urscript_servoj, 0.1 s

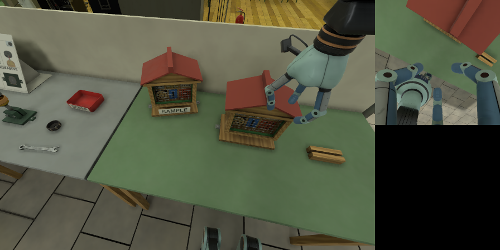R joints -5 -8 93 -2 83 96, 372 29 323, 1 -1 -100, 0 -100 1, 59, tips 0 -38 146, 32 19 146, -32 19 146. Torso joints 157. Base. Camera 55 224 600, 61 12 -79, 19 -98 0
servoj([-0.0942, -0.1333, 1.6178, -0.0262, 1.4530, 1.6681])
rq_move(149)
set_thumb([0.000, -0.038, 0.146])
set_index([0.032, 0.019, 0.146])
set_middle([-0.032, 0.019, 0.146])
set_torso([0.157])
set_base([0.000, 0.000, 0.0000])

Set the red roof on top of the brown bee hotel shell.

halt
